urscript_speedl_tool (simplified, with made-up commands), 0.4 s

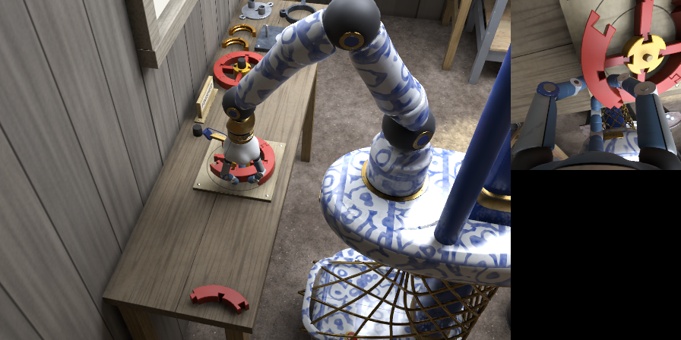R -53 984 865, -1 100 4, 82 -2 57, 31, tips 0 -21 146, 23 14 147, -19 12 145. Base. Camera 1047, -2 74 67, 100 2 0

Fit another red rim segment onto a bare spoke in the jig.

speedl(in_tool([0.001, -0.003, 0.030, 0.02, 0.02, 0.02]), a=5)
rq_move(226)
set_thumb([0.000, 0.000, 0.000])
set_index([0.000, 0.000, 0.000])
set_middle([0.000, 0.000, 0.000])
set_base([0.000, 0.000, 0.000])
